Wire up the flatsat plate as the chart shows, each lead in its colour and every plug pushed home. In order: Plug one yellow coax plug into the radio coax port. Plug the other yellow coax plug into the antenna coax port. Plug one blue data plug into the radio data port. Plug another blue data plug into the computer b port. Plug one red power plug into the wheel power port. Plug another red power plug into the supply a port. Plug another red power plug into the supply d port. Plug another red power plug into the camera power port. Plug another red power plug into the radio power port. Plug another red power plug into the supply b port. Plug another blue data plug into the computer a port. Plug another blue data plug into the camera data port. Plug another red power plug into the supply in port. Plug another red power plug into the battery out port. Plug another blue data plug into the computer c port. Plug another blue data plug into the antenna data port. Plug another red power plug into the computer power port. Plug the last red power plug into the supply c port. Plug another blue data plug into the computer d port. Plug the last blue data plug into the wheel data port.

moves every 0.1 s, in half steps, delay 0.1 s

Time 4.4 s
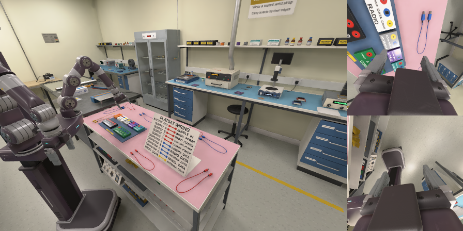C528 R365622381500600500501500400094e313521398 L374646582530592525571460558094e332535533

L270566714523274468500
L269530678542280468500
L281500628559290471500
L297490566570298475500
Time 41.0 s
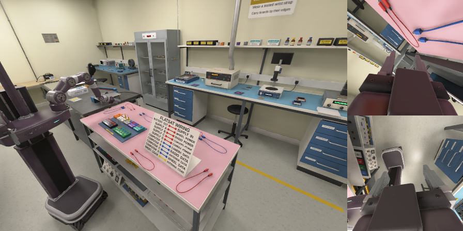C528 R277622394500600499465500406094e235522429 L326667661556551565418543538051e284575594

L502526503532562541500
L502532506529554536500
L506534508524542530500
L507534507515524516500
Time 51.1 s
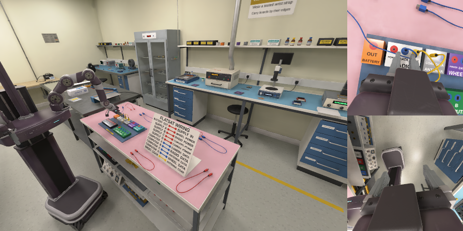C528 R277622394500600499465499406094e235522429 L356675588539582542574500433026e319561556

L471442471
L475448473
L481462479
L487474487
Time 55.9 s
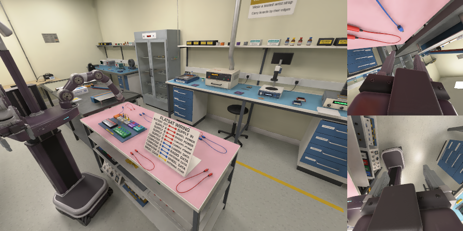C528 R288622405500600499465500406094e246522441 L337661657476559577412454508052e322571584

L483544533524442449500
L485548529520452458500
L486548526517462467500
L489540519511478481500
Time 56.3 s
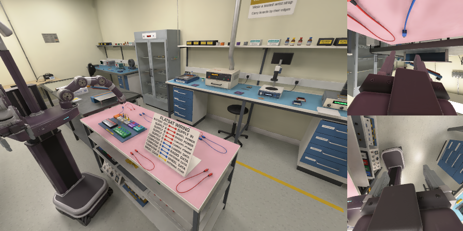C528 R288622405500600499465500406094e246522441 L334671664465558574407490464052e323585589

L493530512504492492500
L496516505
L497508502
hold
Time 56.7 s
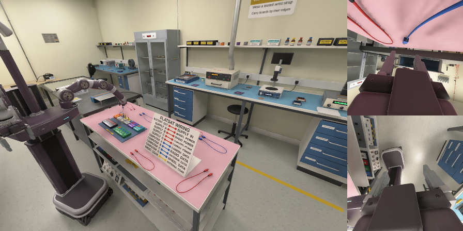C528 R288622405500600499465499406094e246522441 L332678668462558572411500454052e323593592

L499498498
hold
hold
L496506505502504499474
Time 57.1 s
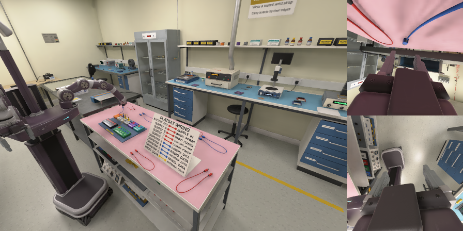C528 R288622405500600499465499406094e246522441 L332679668462558572411500454052e323594592

L493516514502508499500
L491526523502510499500
L489532527500512500500
L490532521500512500500
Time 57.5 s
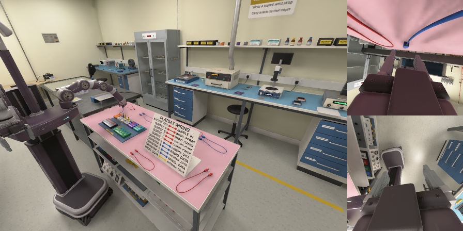C528 R288622405500600499465499406094e246522441 L331683672466557575409500459052e321597593

L493530512
L498524504
L498516501
L497510499
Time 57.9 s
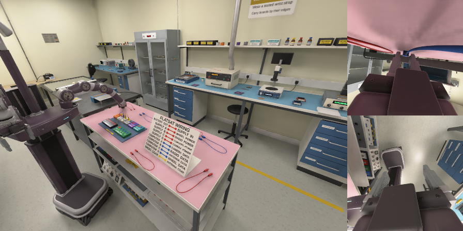C528 R288622405500600499465499406094e246522441 L330689674469557576407500463026e319604595

L499506498
L499506498
hold
hold
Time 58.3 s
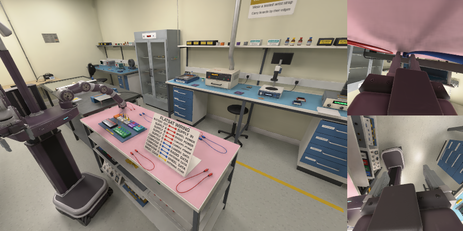C528 R288622405500600499465500406094e246522441 L330690674470557577407500463025e319605595

L498502497
L499500496
L499498496499500498500
hold
hold
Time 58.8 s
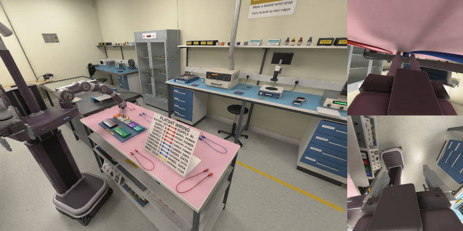C528 R288622406500600499465499406094e246522441 L330690674470557576407501463026e319605595

hold
L498498497500500500474
hold
hold
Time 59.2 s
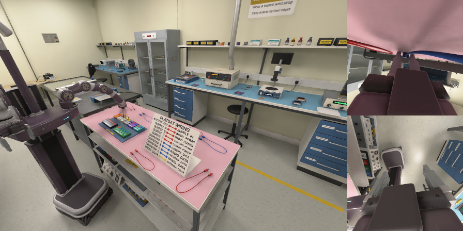C528 R288622405500600499465499406094e246522441 L330690674470557576407501463014e319604595

hold
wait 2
L499488498
L499472498498502501500
L501450494498504504500
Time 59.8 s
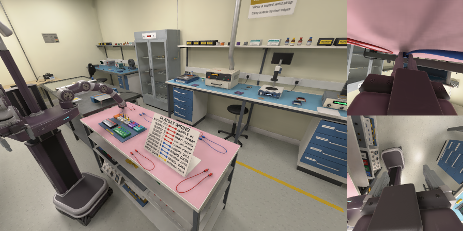C528 R288622405500600499465499406094e246522441 L330689674470557576407501463014e319604595

L502436484494508509500
L509428466485520522500
L516426444478532536500
L522428428474542544500
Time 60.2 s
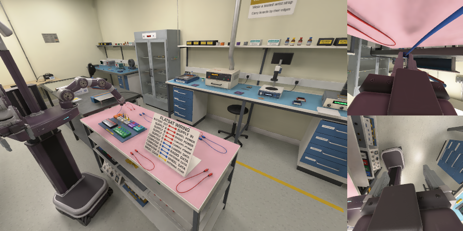C528 R288622405500600499465499406094e246522441 L331675669473560576404488475014e320590593

L524430420471550548500
L524432417474554548500
L525436414477556549500
L528452408477558549500
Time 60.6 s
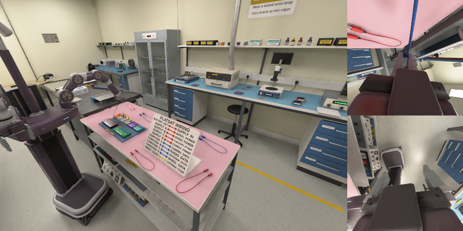C528 R288622405500600499465499406094e246522441 L337661652479564574412454515014e321569584

L530470401476560551500
L533486397478564553500
L533496394478568553500
L532500393479570552500
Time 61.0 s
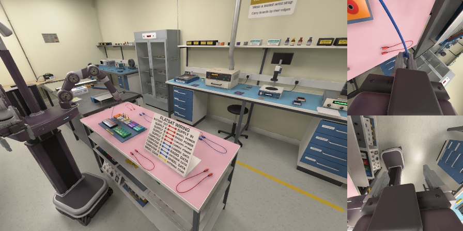C528 R288622405500600499465499406094e246522441 L344656631487569571451433556014e323557572

L533500390483572550500
L533500390486574548500
L534500391489576548500
L534500391490576547500
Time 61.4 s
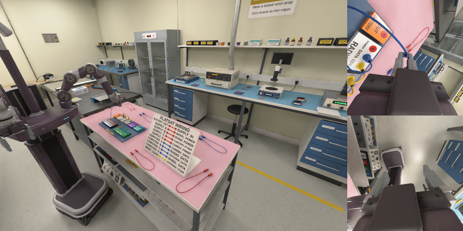C528 R288622405500600499465499406094e246522441 L351656607498574568513433573014e326551559

L536502390492578546500
L536502390495580544500
L537500392499580542500
L537500392500580540500
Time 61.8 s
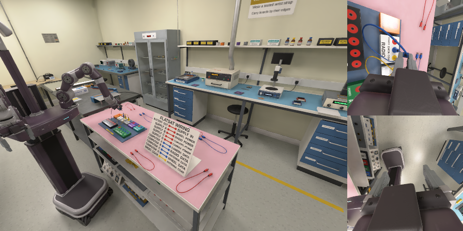C528 R288622405500600499465499406094e246522441 L359656584511577563570449550014e328548545

L536500390503580537500
L536504390504580536500
L536508390506578534500
L536512390509578532500
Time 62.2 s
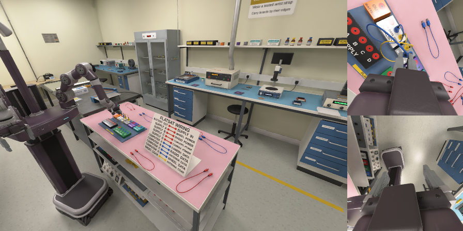C528 R288622405500600499465499406094e246522441 L366657561524579556596472499014e328547532

L534516391510578529500
L533522397510574527500
L529528406510564522500
L520540432507546514500
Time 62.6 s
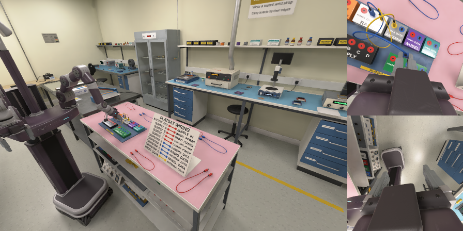C528 R288622405500600499465499406094e246522441 L374661539535581547585494447014e329549520

L511548459503530508500
L505546482
L501538494500506500500
L499522498500502500500
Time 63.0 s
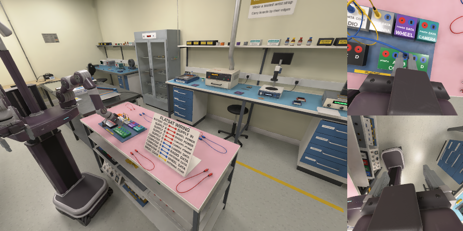C528 R288622405500600499465500406094e246522441 L376671531538582543574500433014e333557513

L499510498
hold
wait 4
L498498504
hold
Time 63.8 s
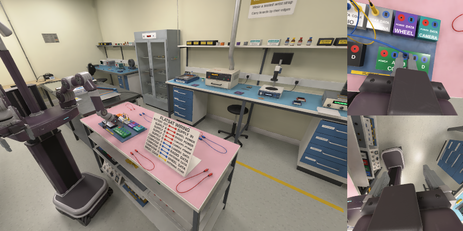C528 R288622405500600499465500406094e246522441 L376673531539582542574500432014e334560513

hold
hold
L499510498
L501520494
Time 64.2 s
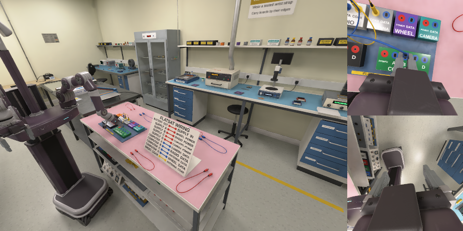C528 R288622405500600499465500406094e246522441 L376673531539582542574500432014e334560513

L499522496
L499518498
L498512501
L498508501
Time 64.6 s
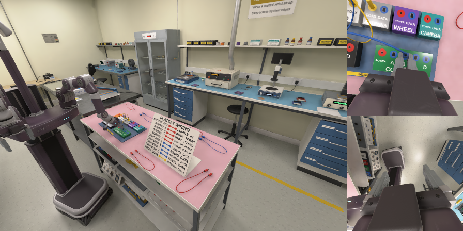C528 R288622405500600499465500406094e246522441 L376678530539582543574501432014e336564512

L498510501
L498512501
hold
hold
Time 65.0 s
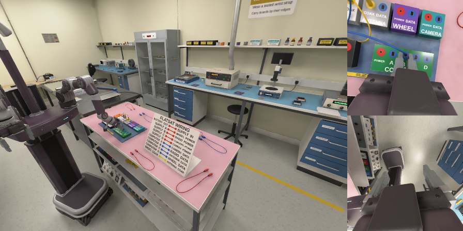C528 R288623405500600500465500406094e246522441 L376680530539582542573500432014e337566511

hold
hold
L497508502
L497516502
L497520502
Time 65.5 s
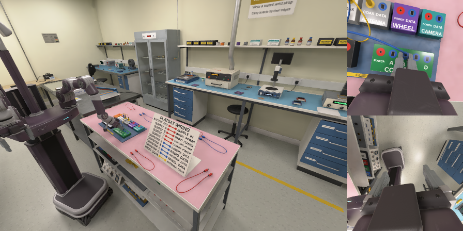C528 R288622405500600500465500406094e246522441 L376680530539582542573500432014e337567511

L497518502
L498514504
hold
hold
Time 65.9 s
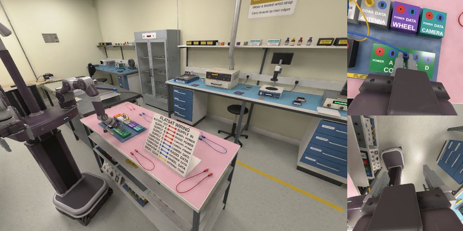C528 R288622405500600500465500406094e246522441 L376682530540581543574500432014e337569510

hold
L498508504
L498504504498500504515
L498504504498500504512
L499500503498500501500
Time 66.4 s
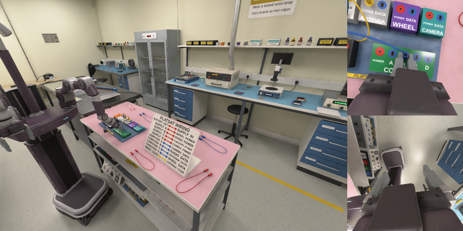C528 R288623405500600500465500406094e246522441 L376682530539581543574500432028e337569511

hold
L497496499
L495490496
L489478491
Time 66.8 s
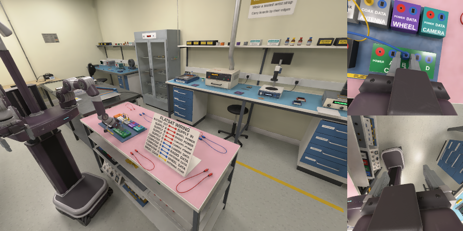C528 R288622405500600499465500406094e246522441 L376682530539582542574500432026e337568511

L482464483
L477452477
L474446474
L471444474
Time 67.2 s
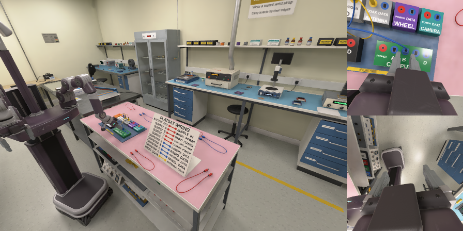C528 R288622405500600499465499406094e246522441 L373675526539582542573500432026e333562509

L472442473
L475440473
L481436482
L487432487
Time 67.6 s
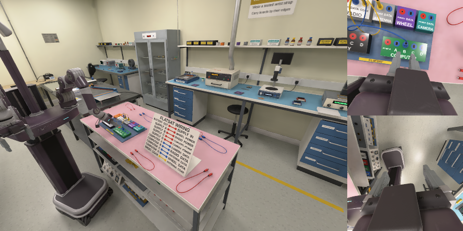C528 R288622405500600499465500406094e246522441 L368663520539582542573500432026e325551506

L493442493
L497460499
L499480503
L499492503
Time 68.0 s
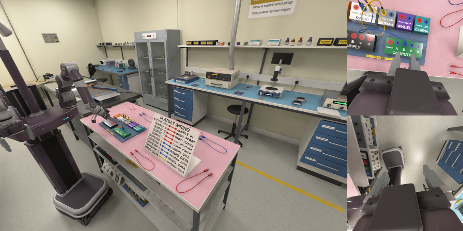C528 R288622405500600500465500406094e246522441 L366652518539582542573500432026e318542508

hold
hold
hold
B504498502
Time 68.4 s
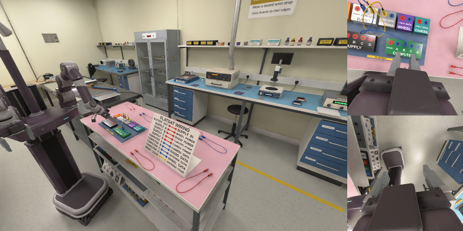C528 R288622405500600500465500406094e246522441 L366651519539582542573500432026e318541509

B511493506
B519488510
B527484514
B534480518
